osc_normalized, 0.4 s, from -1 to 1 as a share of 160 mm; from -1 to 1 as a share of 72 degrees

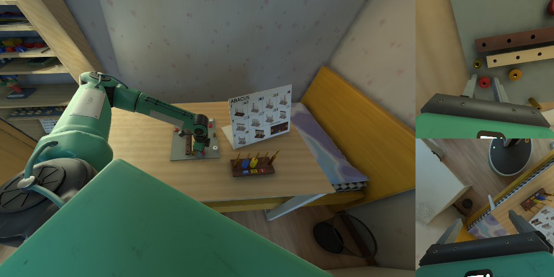R 375 -418 463, 0 0 -100, 0 100 0, 110. L 480 255 23, 0 1 -100, 98 20 0, 37. Base. Head 27 51. Camera 122 34 657, 56 29 -78, 45 -89 0

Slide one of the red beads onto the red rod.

[0.000, 0.000, 0.000, 0.000, 0.000, 0.000, -1.00, 0.003, 0.001, -0.003, 0.000, 0.000, 0.000, 1.00, 0.000, 0.000, 0.000, 0.000, 0.000]
